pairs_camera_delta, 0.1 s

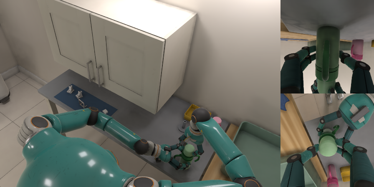R 229 259 1061, -4 71 70, -67 -54 51, 37, tips 0 -27 144, 12 27 146, -12 27 146. L 224 317 1119, 93 29 22, 6 -70 71, 50, tips 0 35 145, 12 -33 146, -12 -31 146. Base. Camera 1063, 3 -71 -70

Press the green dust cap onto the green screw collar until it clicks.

R: position x=+0 y=+5 z=+4 grip=-15 thumb thumb_x=+0 thumb_y=+27 thumb_z=-11 index index_x=+0 index_y=-24 index_z=-7 middle middle_x=+0 middle_y=-24 middle_z=-8 | L: position x=+0 y=+0 z=+0 grip=-15 thumb thumb_x=+0 thumb_y=-30 thumb_z=-10 index index_x=+0 index_y=+25 index_z=-7 middle middle_x=+0 middle_y=+23 middle_z=-6 | base forward=+0 left=+0 turn_left=+0.0
